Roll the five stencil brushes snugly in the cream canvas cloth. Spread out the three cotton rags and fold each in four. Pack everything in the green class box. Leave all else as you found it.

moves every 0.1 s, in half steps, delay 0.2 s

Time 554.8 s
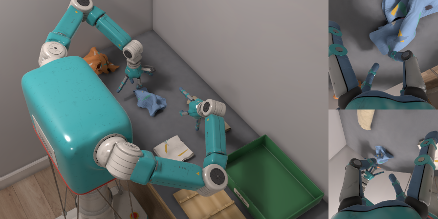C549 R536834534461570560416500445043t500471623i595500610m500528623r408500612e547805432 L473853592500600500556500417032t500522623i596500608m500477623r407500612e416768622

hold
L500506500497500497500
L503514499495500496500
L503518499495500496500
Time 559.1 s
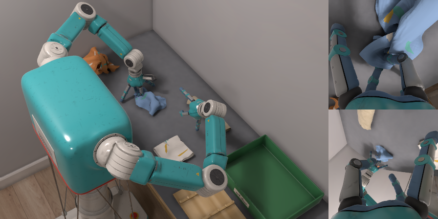C549 R536834534461570560416500445043t500471623i595500610m500528623r408500612e547805432 L476868590505600493555492417000t500511621i591500613m500501623r412500615e418778622

L499482497502500501500i494500504r503500502
L501468498504500501500i494500503r503500502
L501458498i494500503
L501452496503500503500r501500501
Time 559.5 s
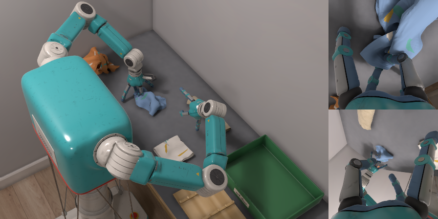C549 R536834534461570560416500445043t500471623i595500610m500528623r408500612e547805432 L476866590504600494555492417000t500511621i584500618m500501623r417500619e418777622

L501452496503500503500i495500502
L501452496503500503500r499500499
L501452498503500503500r497500498e504466499
L501452498503500503500e507466498
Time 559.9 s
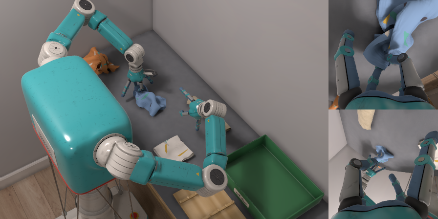C549 R536834534461570560416500445043t500471623i595500610m500528623r408500612e547805432 L477857589503600496555495417000t500511621i578500621m500501623r418500620e418772622

L503452497504500501500e503474497
L501458498504500501500
L501468498504500501500
L499482497
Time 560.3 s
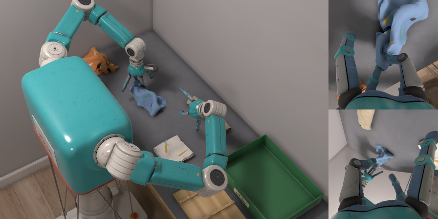C549 R536834534461570560416500445043t500471623i595500610m500528623r408500612e547805432 L477848589501600498555498416000t500511621i575500621m500501623r418500619e419765622

hold
L498496499
hold
hold
